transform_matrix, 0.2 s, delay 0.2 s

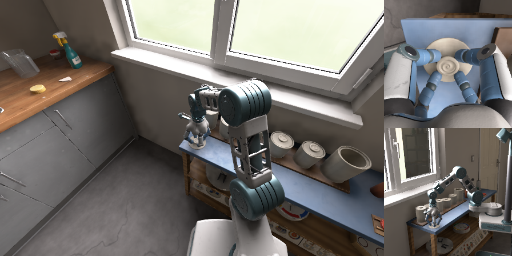R 529 269 782, 0 0 -100, 48 -88 0, 40, tips 0 -29 157, 29 0 157, 0 30 157, -30 0 157. Base. Camera 17 181 1443, 66 15 -74, 22 -97 0
matrix: 0.878 0.478 -0.002 0.529 0.478 -0.878 -0.001 0.269 -0.002 0.000 -1.000 0.782; gripper: 0.040; thumb: 0.000 -0.029 0.157; index: 0.029 0.000 0.157; middle: 0.000 0.030 0.157; ring: -0.030 0.000 0.157
base: 0.000 0.000 0.000

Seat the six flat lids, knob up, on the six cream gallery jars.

matrix: 0.879 0.477 -0.001 0.529 0.477 -0.879 -0.002 0.269 -0.002 0.001 -1.000 0.785; gripper: 0.021; thumb: 0.000 -0.019 0.153; index: 0.014 0.000 0.151; middle: 0.000 0.015 0.151; ring: -0.013 0.000 0.151
